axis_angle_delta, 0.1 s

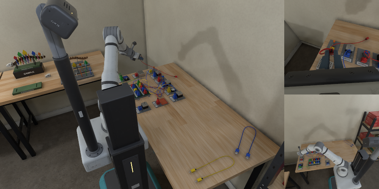R 667 -422 182, 26 -73 -64, -92 -39 7, 11. Base. Camera -747 101 910, 76 -27 -60, -38 -92 -7

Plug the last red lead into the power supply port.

position: 2.5 3.5 -3.5; rotation: 0.86 -0.49 0.13 3.3; gripper: 0.0
base: 0.0 0.0 0.0
